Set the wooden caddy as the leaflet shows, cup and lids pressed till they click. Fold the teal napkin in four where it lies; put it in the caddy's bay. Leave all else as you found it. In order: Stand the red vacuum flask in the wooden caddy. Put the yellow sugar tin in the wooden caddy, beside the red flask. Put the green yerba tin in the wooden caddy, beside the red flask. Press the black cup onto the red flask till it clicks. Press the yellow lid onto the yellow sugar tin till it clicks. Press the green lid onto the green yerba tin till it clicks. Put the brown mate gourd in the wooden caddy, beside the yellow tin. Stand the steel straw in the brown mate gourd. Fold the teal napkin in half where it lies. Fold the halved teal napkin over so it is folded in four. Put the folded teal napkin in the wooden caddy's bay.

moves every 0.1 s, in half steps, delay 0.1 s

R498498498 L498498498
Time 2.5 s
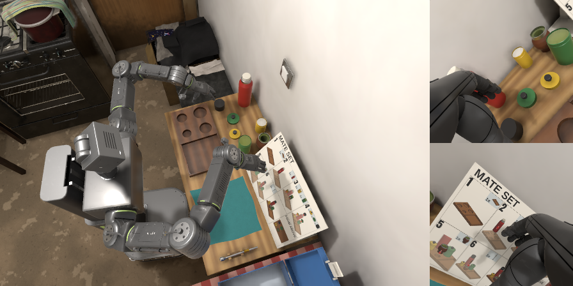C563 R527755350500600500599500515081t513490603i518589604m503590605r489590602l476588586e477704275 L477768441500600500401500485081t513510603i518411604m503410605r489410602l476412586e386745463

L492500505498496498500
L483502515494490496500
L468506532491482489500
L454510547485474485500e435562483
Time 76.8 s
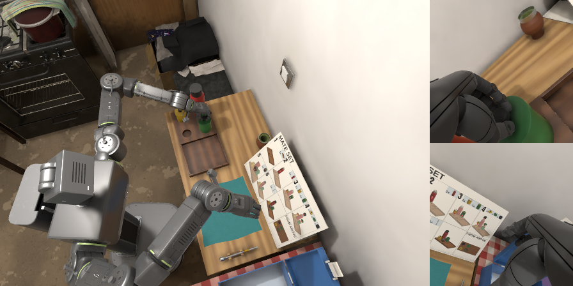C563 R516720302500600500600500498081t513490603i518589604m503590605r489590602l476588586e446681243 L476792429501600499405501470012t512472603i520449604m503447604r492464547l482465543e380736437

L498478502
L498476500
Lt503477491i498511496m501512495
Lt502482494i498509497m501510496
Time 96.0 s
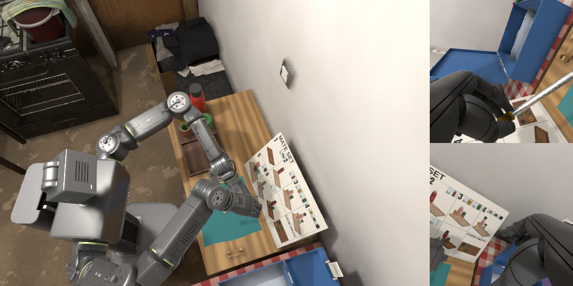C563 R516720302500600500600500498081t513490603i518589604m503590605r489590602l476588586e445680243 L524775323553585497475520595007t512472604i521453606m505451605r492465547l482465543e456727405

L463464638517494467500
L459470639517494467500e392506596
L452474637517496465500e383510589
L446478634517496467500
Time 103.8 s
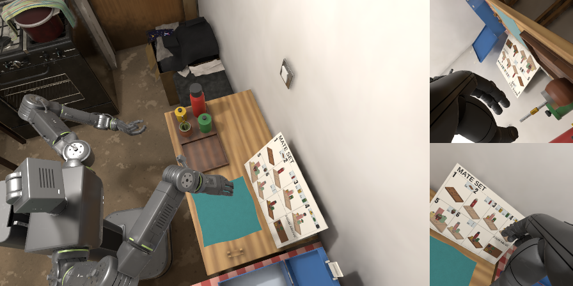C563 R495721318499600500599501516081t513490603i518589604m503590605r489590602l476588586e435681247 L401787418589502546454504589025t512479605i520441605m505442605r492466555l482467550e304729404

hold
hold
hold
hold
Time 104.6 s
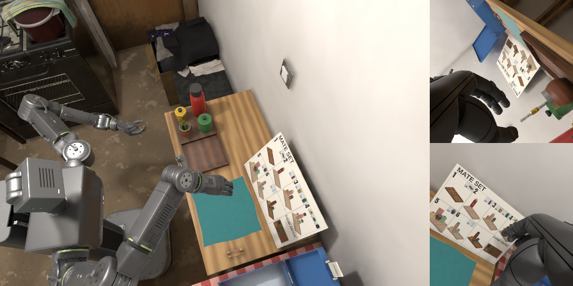C563 R494720317500600500599500516081t513490603i518589604m503590605r489590602l476588586e435681246 L400787418589501546454504589025t512479605i520441605m505442605r492466555l482467550e304729404

hold
R503518488t500501500i500499500r500498500l500499501 L516482503496496502500
R508540477500498500500t500510503i500495502m500497501r500495500l500497502 L531462508490492505500
R517568461500496500500t500501501i500496501m500498500r500498500l500499501 L557434512481488509500
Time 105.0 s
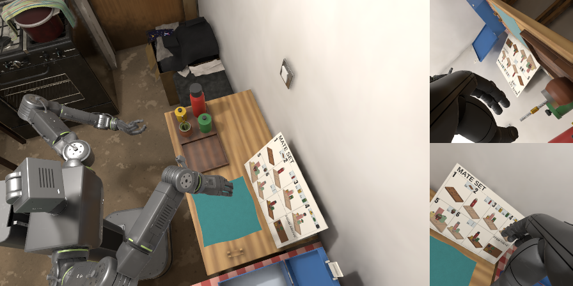C563 R494721317500600500599500516081t513491604i518588605m503590605r490588602l476587586e435681246 L402786419588502547453505588025t512479605i520441605m505442605r492466555l482467550e304729404

R524590450t500504501i500495501m500496500r500495500l500497502 L575414518477484510500
R526608444500496500500t500502500m500496500l500497502 L591404519473480512500
R526616442500494500500i500496500m500496500r500495500l500496502 L599400520471478514500
R526620446500494500500t500501500m500496500r500496500l500496502e521542457 L603402516469478514500
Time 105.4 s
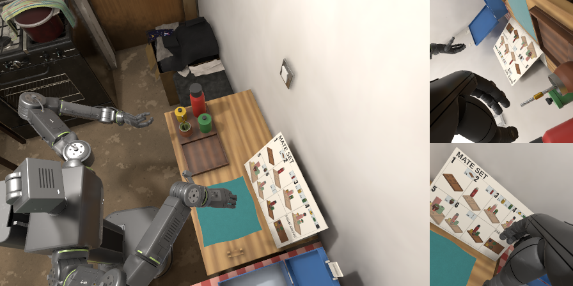C563 R498736310500600500598500518075t512495605i518582606m503585606r490583602l476583588e438686240 L414773423583514553445512583025t512479605i520441605m505442605r492466555l482467550e305726404

R524618448500494498500t500502500i500497500m500496500r500495500l500496502e521542463 L603406514469478512500
R521610455t500507500i500497500m500496500r500495500l500497501e520540471 L598418505471482512500e540654531
R519600463502496500500t500501499i500497500m500496500r500497500e520540477 L590428499475486510500e566668535
R516592469502496500500t500501499i500497500m500496500r500496500l500497501e524548480 L587434497477486510500e593638545
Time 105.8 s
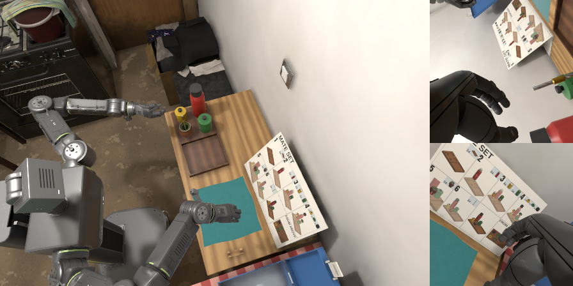C563 R503754302501600500598500521065t513501605i518578606m503580606r490577602l476578591e442693233 L430760426575530559435521573025t512479605i520441605m505442605r492466555l482467550e308738408

R518600471500496500500t500502500i500497500m500495500e527558482 L597436493475482510500e626586564
R520614473500494500500t500504500i500497500m500495500r500496500l500496501e534580478 L613438489473478512500e650526580
R520628477t500504500i500497500m500495500r500497500e535588487 L626446477469476514500
R519634485500494498500t500503500i500497500e532586498 L631456466469474514500e665408579
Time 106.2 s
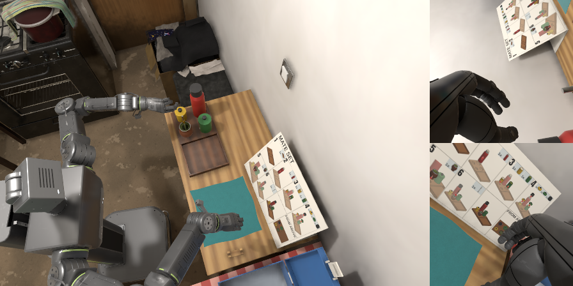C563 R506771298500600500597500524058t513503605i517574606m503574606r490573602l476574592e446701230 L447752425567543560427527563025t512479605i520441605m505442605r492466555l482467550e326755418

R515636493500494498500t500503500i500497500e532590504 L624478447469474514500e662370564
R508634499i500500499e529598508 L618502429469474514500
R504630502502496500500t501520498i500491499m500494499 L603530410467476514500
R504620504502496500500t500502500i500499500m500499500 L590550399465476513500e654402500
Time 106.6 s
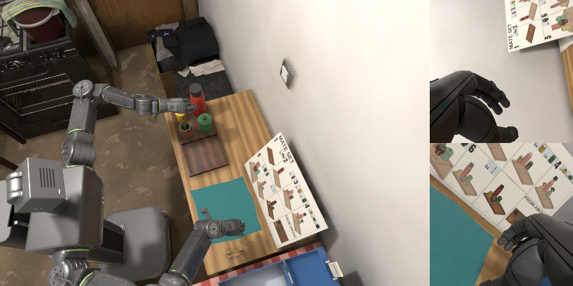C563 R509793297500600500596500527052t513507605i517571605m504571606r490571602l476573592e451716230 L466749418554559559417530546025t512479605i520441605m505442605r492466555l482467550e351739429

R502600504i500501500m500501500 L572568393465478515500e650428483
R500574506500496498500i500504500 L558580390465478515500e644450473
R498542504 L546586391465478515500e637466464
R496520500 L536588390465476515500e632476456
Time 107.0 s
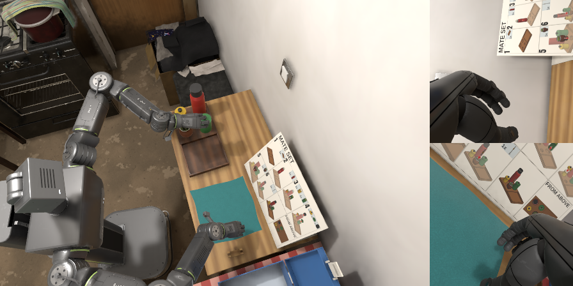C563 R509809298500600500596500529049t513509605i517570605m503571605r490571602l476573592e454728233 L479760401541574553409530529025t512479605i520441605m505442605r492466555l482467550e375725429

L530590392465476515500
R498500498 L528590392465476515500
L526592394465476515500
L526592394463476517500
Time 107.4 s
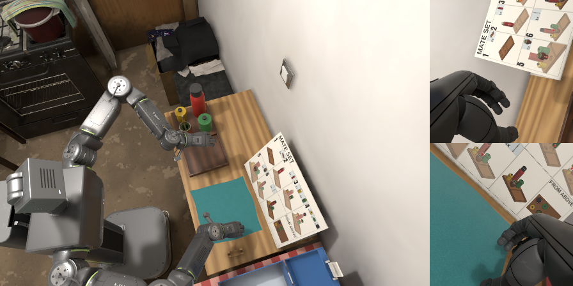C563 R509811298501600500596499529050t513508605i517571605m503571605r490571602l476573592e454730233 L484775384528586542404526510025t512479605i520441605m505442605r492466555l482467550e395722422

L524592396463476517500e599532431
L524592396463474517500
L526592396463474515500
L526592398463474515500
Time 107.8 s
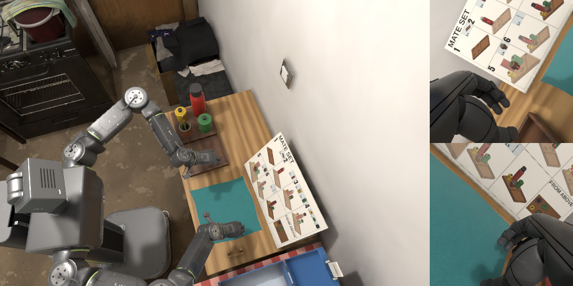C563 R509811298501600500596499529050t513508605i517571605m503571605r490571602l476573592e454730233 L488791367515596526402517492025t512479605i520441605m505442605r492466555l482467550e412727412

L526588400465476515500
L525582408467478516500e556554428
L520566423473482512500
L514548443479486508500
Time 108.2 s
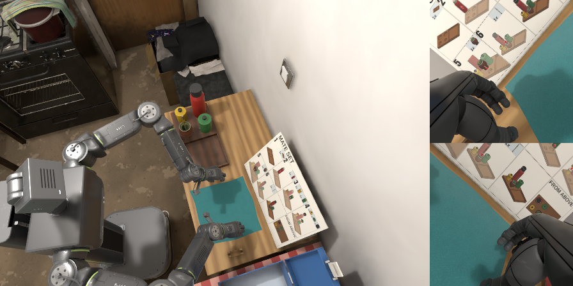C563 R509811298501600500596499529050t513508605i517571605m503571605r490571602l476573592e454730233 L493806351504600508403505476025t512479605i520441605m505442605r492466555l482467550e423736400

L507528466486492505500
L503514484
hold
L498500498
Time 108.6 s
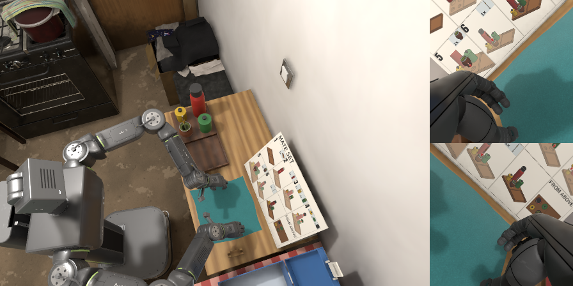C563 R509811298501600500596499529050t513508605i517571605m503571605r490571602l476573592e454730233 L495811345500600500404500471025t512479605i520441605m505442605r492466555l482467550e427740394

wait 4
R498498502 L498498502
hold
L498498502
hold
hold
Lt500501500i500499500
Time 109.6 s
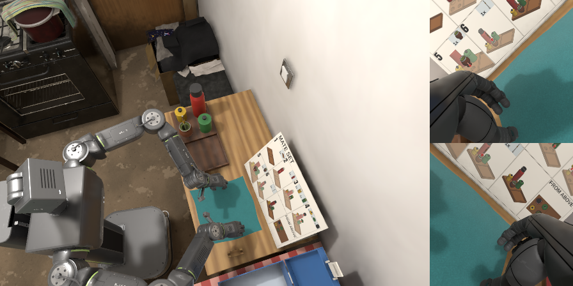C563 R509811298501600500596499529050t513508605i517571605m503571605r490571602l476573592e454730234 L495811345500600500404500471025t512479605i520441605m505442605r492466555l482467550e427741395

Lt500506501i500492502m500496501r500501503
Lt500517502i499481502m500486502r499500518l501502509
Lt500525499i498475499m499476501r497481541l499494530
Lt501524497i497479497m498475499r497457543l496468539
Lm499483498r498446525l493448525
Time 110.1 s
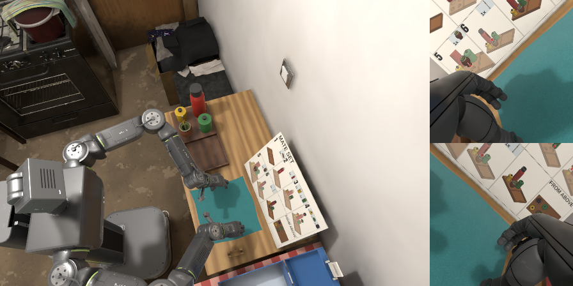C563 R509811299501600500596499529050t513508605i517571605m503571605r490571602l476573592e454730234 L495811345500600500404500471058t512496606i519422607m505428607r491466578l484470564e427741395

Lt500507498r500466506l495457506
Lm500497499r501482498l498475495
Ll500490496
R496502500 L498502500t500491501i500505501m500505500r500503499l501510503
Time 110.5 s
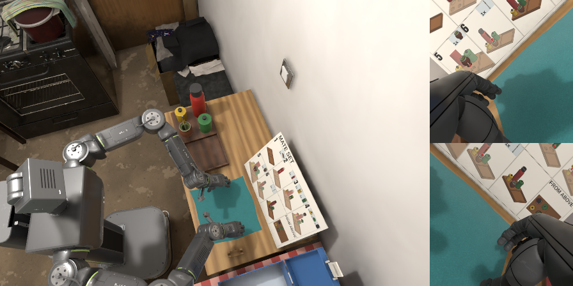C563 R509811299501600500596499529050t513508605i517571605m503571605r490571602l476573592e454730234 L495811345500600500404500471081t513510603i517412605m504411605r489414603l476417588e427741395

R496508500 L498508500t500485501i500511500m500511500r500511500l501507503
R496516498 L496516500t500485501i500510500m500512500r500511500l500506503
R496522498 L496522500500500498500t500494500i501507499m500512500r500511500l500505501
R496524498 L496526502t500495500i501502499m500505500r500504500
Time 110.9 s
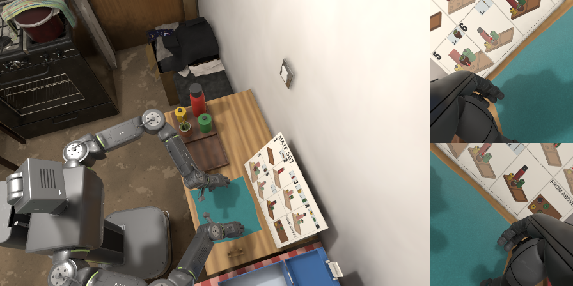C563 R509812298501600500596499529050t513508605i517571605m503571605r490571602l476573592e454730234 L495812345500600500404500471062t513497604i517424606m504421605r490421602l477422590e427741394

R496524498 L496524502i500504500m500505500r500504500
R496522498 L496522502t500497500i500501500m500501500r500503500
R496518500 L496518500t500491500i500504500m500503500
R498516500 L498514500t500498500i500501500m500501500
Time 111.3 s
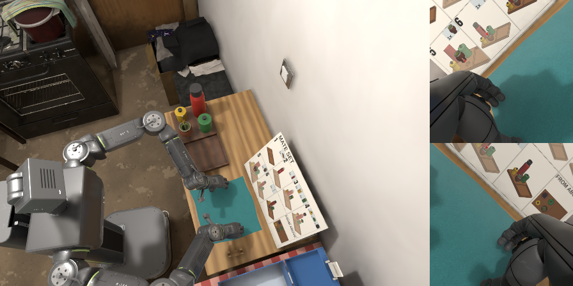C563 R509816298501600500596499529050t513508605i517571605m503571605r490571602l476573592e454733234 L494816345501600500404501471052t513492604i518427605m504428605r490428602l477428591e427744394

R498514500 L498514500t500502500i500501500m500501500
R498514500 L498514500
R498512500 L498514500
R498512500 L498512500e507502488
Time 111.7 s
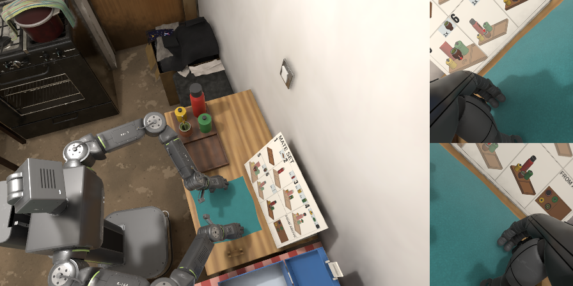C563 R509819298501600500596499529050t513508605i517571605m503571605r490571602l476573592e454735235 L494819345501600500404501471050t513491605i518429605m504429605r490429602l477428591e427746394

R498512500 L498512500e507502488
R498512500 L498510500e502504494
R498512498 L498510500e502508494
R498512498t500505500i500495500m500495500r500495500l500495500 L498512500t500495500i500505500m500505500r500505500l500506500
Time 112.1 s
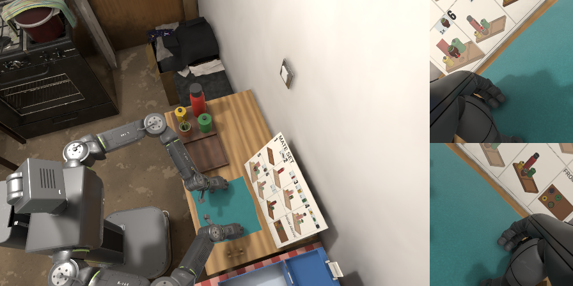C563 R509820298501600500596499529050t512508605i517571605m503571605r490571602l476573592e455736235 L494821345501600500404501471051t512492604i518429605m504429605r490429602l477428591e427746393

R498514498 L498514500
R498516498i500495500m500495500r500495500l500496500 Lt500495500i500505500r500505500l500506500
Rt500505500i500495500m500495500r500495500l500496500 L500514500i500505500m500505500r500505500l500506500
R500514498i500495500m500495500r500495500l500496500 Lt500495500i500505500m500505500r500505500l500506500
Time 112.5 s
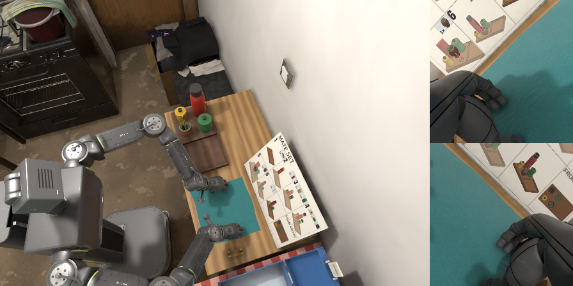C563 R509821298501600500596499529044t512510605i517566605m504567605r490567602l476568592e455737236 L494821345501600500404501471045t512491604i518434605m504433605r490434602l477434591e427746393

Ri500495500m500495500r500495500l500496500 Li500505500m500505500r500505500l500506500
Rt501505500i500495500m500495500r500495500l500496500 Li500505500m500505500r500506500l500505500
Ri500495500m500495500r500495500l501495500 Lt501494500i500505500m500504500r500506500l500505500
R502512498i500495500m500495500r500495500l501495500 L500512502t501499500i500505500m500504500r500506500l500505500
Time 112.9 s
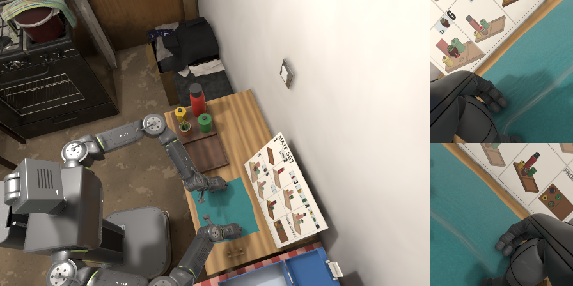C563 R508821298500600500596499529038t512510605i517560605m504561605r490560602l476563592e455737236 L494821345501600500404501471040t512491604i518438605m504438605r490440602l477441591e427746392

Rt500501500i500495500m500495500r500495500l500495500 Li500506500m500504500r500506500l500505500
Ri500495500m500495500r500495500l500495500 Li500506500m500504500r500506500l500505500
Ri500495500m500495500r500495500l500495500 Li500506500m500504500r500506500l500505500
R496510498i500495500m500495500r500495500l500495500 Li500502499m500505500r500506500l500505500
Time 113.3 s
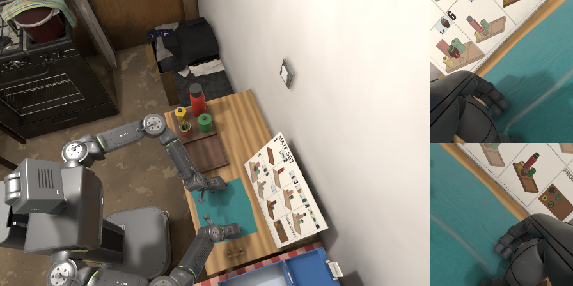C563 R509821298501600500596499529036t512508604i517556605m504556605r490554602l477556592e455737236 L494821345502600500404502471037t512492604i518442606m504443605r490448603l477448591e427746393

R496510498i500495500m500495500r500495500l500494500 L496510500m500504500r500506500l500505500
Ri500494500m500495500r500495500l500494500 Lm500505500r500506499l500505500
Ri500494500m500495500r500495500l500494500 Li500499500r500506499l501505500
Ri500494500m500495500r500495500l500494500 Li500498501m500504501r500505500l501505500
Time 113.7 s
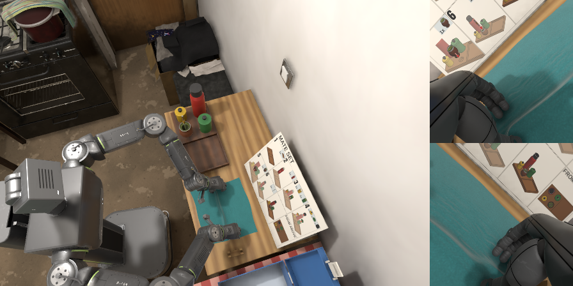C563 R509820298501600501596499529029t512509604i517550606m504550605r490548602l477549592e455737235 L494821345501600500404501471032t512491604i518444605m504448605r490456602l476454592e427746393

Ri500494500m500495500r500494500l500494500 L498508500m500504501r500504500l500505500
R496508498i500499500m500495500r500494500l501494500 Lm499504500l500503500
Rm500495500 L498508500t501491500i500501500m499500500r500494500l500498500
Ri500501499m500495500 Lt501482498i500506499m500502499r500492500l500492500
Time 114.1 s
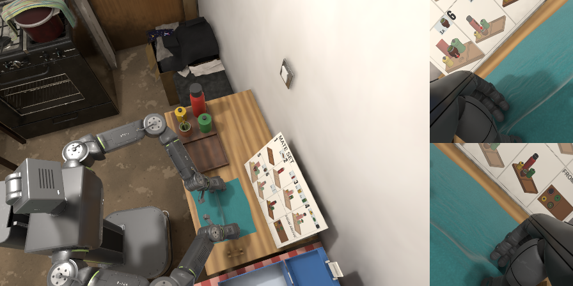C563 R509820298501600501596498529022t512510605i517545606m504544606r490541603l476542592e455737235 L494821345501600500404501471030t512491604i518444605m504453605r490461602l476460592e427746393

Rt501509499i500497499m500499499 L498506502t502474495i500510497m501504498r500494500
Rt501518498i500492498m500499499 Lt502473494i500512497m501506498r500499500l500497500
Rt502526495i499488496m500497498 Lt502482495i499510497m500506498r500502500l500501500
R500506498t502526493i499488495m500495497 Lt501488496i499507498m500506499r500504500l500504500
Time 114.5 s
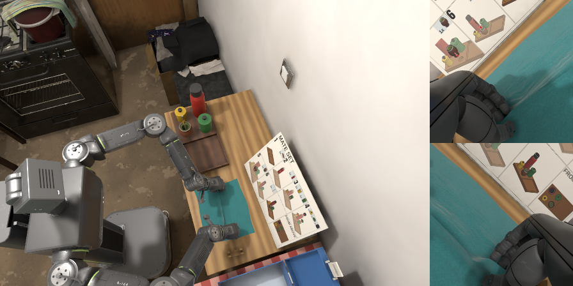C563 R509821298501600500596499529012t512516604i517542605m504540604r490539603l477540592e455737235 L494821345501600500404501471003t513470602i518453603m504456603r490454602l476453592e427746393

Rt502519494i499490496m501494498 Lt501487496i500507498m500507499r500504500
Rm501495499 L498504500i500507498m500508498r500503500l501503500
Rt502518494i500489495m500494499 Lt501486495i500508498m500508498r500503500l501503500
Rt502520493 Lt501484494i499509497m501509497r500503500l500503500
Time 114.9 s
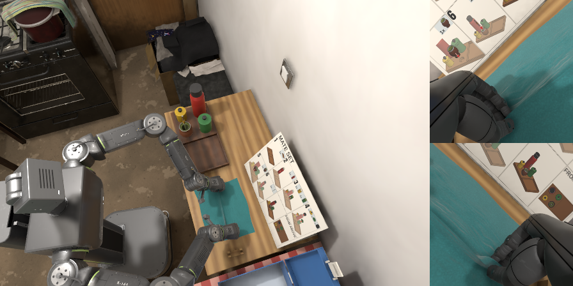C563 R509821298501600500596499529000t513526603i517537604m505537604r490538602l477540592e455737235 L494821345501600500404501471001t514470602i517455603m503457605r490459602l476457592e427746393

Rt502521493 Lm501509497
Lt501483494i500509497
Lm500509496
Lt500482493i500508497m502509496
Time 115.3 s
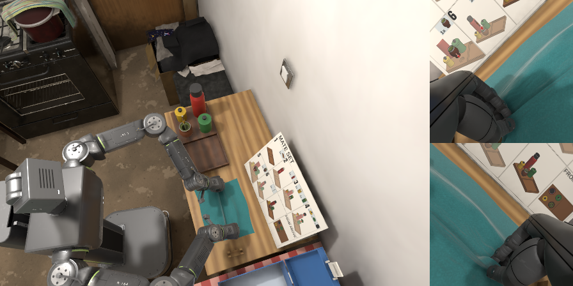C563 R509821298501600500596499529000t512525604i517537604m503536604r490538602l477540592e455737235 L494820345502600500404501471000t515470603i517458604m503459605r490462602l476460592e427746393

Rt502521492 Li499509497
hold
Lt500481493i498509496
hold
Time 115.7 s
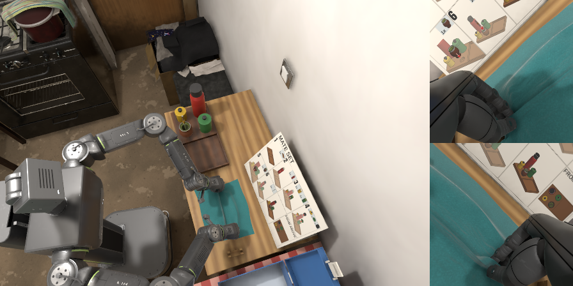C563 R509821298501600500596499529000t512526604i517537604m503536604r490538602l477540592e455737235 L494820345502600500404501471000t516470603i519459605m507459606r490462602l476460592e427746393

R500502498 L500506498
R504488500 L506488500
R512470501 L514466503
R518448503 L522442506
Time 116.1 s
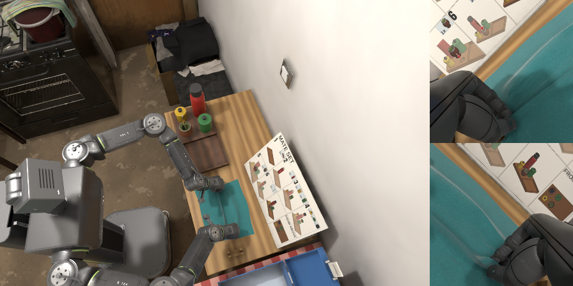C563 R509820298501600500596499529000t513526604i517537604m503536605r490538602l477540592e455736235 L494820345501600500404501471000t516470604i516458605m507459606r490462602l476460592e427746393

R520434506 L524424506
R523426508 L531414508e508454495
R529424508 L539410511
R537422511 L549408514502500500500
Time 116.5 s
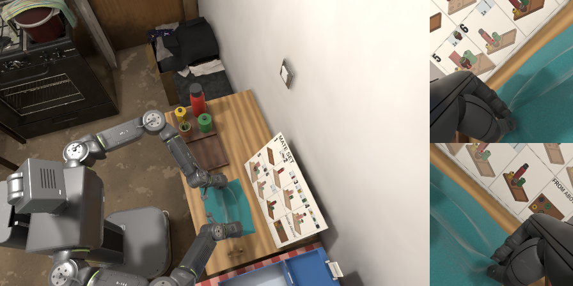C563 R512812299501600500596499529000t513526604i517537604m503536605r490538602l477540592e455731235 L499810346501600500404501471000t516470604i516458605m507459606r490462602l476460592e427741394

R543420511 L555406514
R547420514 L557406514
R547418514 L555408514
R547418512 L547420514
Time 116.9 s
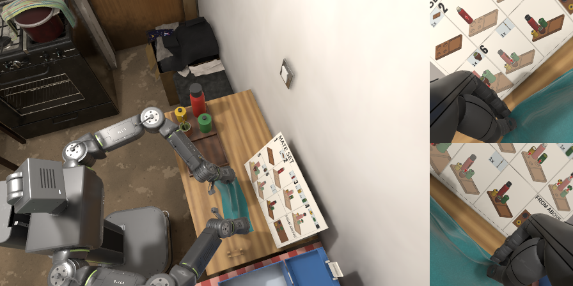C563 R519799301501600500596499529000t513526604i517537604m503536605r490538602l477540592e455725238 L507795349501600501404501471000t516470604i516458605m507459606r490462602l476460592e429733392

R545420513 L535436511
R539434511 L522460506
R529450508
R518468505 L502492500
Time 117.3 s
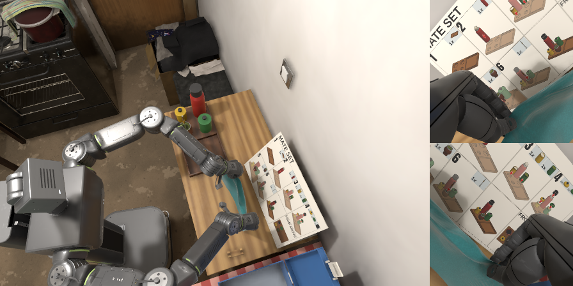C563 R527787303500600500596499529000t513526604i517537604m503536605r490538602l477540592e455722242 L514784351501600501404501471000t516470604i516458605m507459606r490462602l476460592e430729389

hold
hold
hold
L498498500
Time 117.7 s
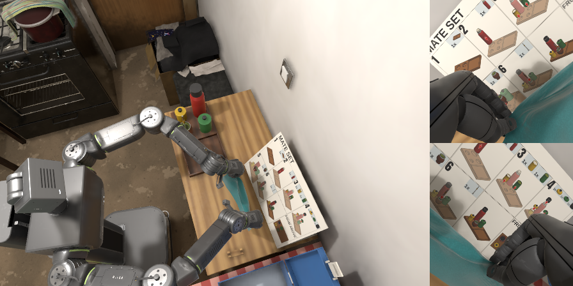C563 R530783304501600500596499529000t513526604i517537604m503536605r490538602l477540592e455722244 L515783351501600501404501471000t516470604i516458605m507459606r490462602l476460592e430729389

hold
hold
hold
hold
